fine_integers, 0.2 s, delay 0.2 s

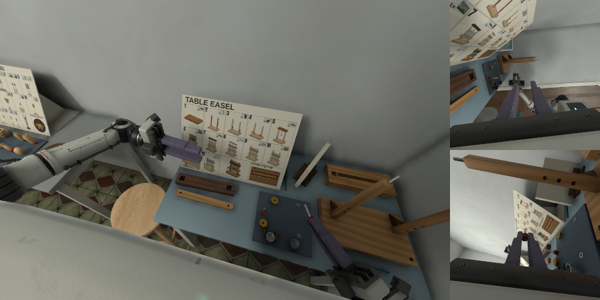R 324 -189 856, 74 66 13, 14 4 -99, 14. L 410 172 940, -8 -100 -4, 6 -5 100, 30. Base. Head 14 53. Camera 142 18 1353, 59 15 -80, 25 -97 0
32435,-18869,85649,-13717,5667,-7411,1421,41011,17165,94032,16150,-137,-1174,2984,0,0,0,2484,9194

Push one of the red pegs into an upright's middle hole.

31800,-27172,82905,-13197,8334,-8932,0,41004,17169,94029,16148,-152,-1159,2984,-12,1,-3,2482,9194
